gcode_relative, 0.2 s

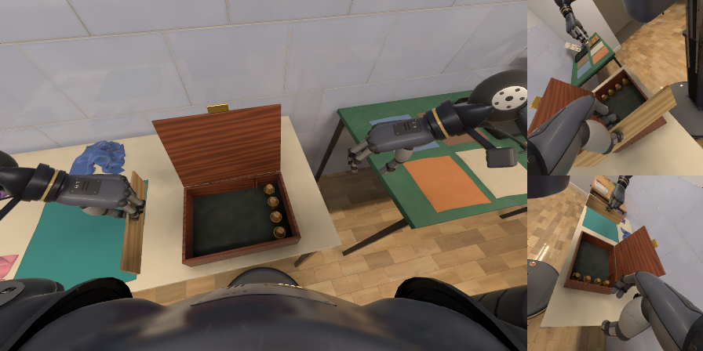R 376 -253 342, 0 0 -100, 22 98 0, 49, tips 15 15 125, 24 79 125, 7 79 125, -10 40 66, -22 39 59. L 280 313 286, 0 0 -100, -20 98 0, 0, tips 15 -39 124, 23 -54 125, 6 -53 125, -10 -43 56, -22 -42 51. Base. Head 0 57. Camera 120 0 706, 54 0 -84, 0 -100 0

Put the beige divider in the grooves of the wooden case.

T1 G91 G1 X0.0 Y0.0 Z0.0 A0.0 B0.0 C0.0 S49.8
T2 G91 G1 X11.3 Y-33.9 Z-11.4
